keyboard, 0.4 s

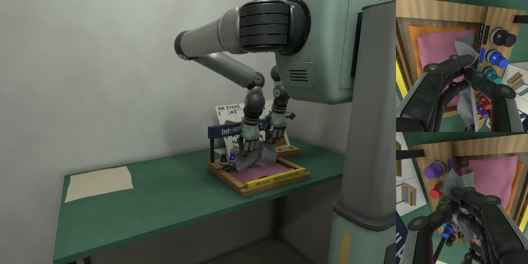R 322 348 1089, -10 97 22, 41 24 -88, 0, tips 0 -13 143, 23 -7 143, 0 4 147, -23 -6 144. L 184 371 1001, -11 96 24, -40 -26 88, 0, tips 0 12 143, 23 7 143, 0 -4 148, -23 7 144. Base. Camera 490, -1 26 97, 100 3 0

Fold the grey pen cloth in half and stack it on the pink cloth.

R> d2 f7 s6 L> d2 f4 s6 i1
